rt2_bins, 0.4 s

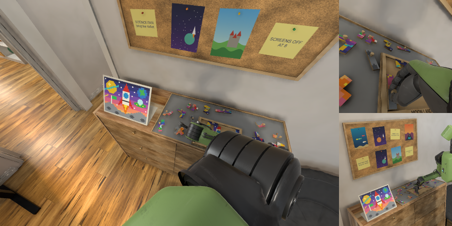R 261 -407 40, 0 0 -100, 4 -100 0, 5, tips 15 37 124, 24 57 125, 6 57 125, -10 41 62. Base. Head -40 52. Camera 108 -49 706, 47 -39 -79, -64 -77 0

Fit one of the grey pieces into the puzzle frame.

0 129 129 126 130 128 128 251 128 128 128 128 128 128 128 128 128 128 128 128 128 128 128 128 128
